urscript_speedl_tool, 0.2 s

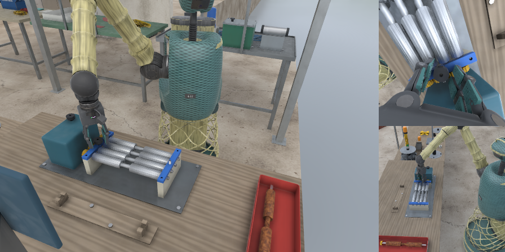R -330 591 722, -1 100 0, -87 -1 -49, 45. Base. Camera 703, 2 58 81, 100 -4 0

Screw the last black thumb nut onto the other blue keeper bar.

speedl(in_tool([-0.004, 0.000, -0.083, 0.00, 0.00, -0.04]), a=5)
rq_move(152)
set_base([0.000, 0.000, 0.00])
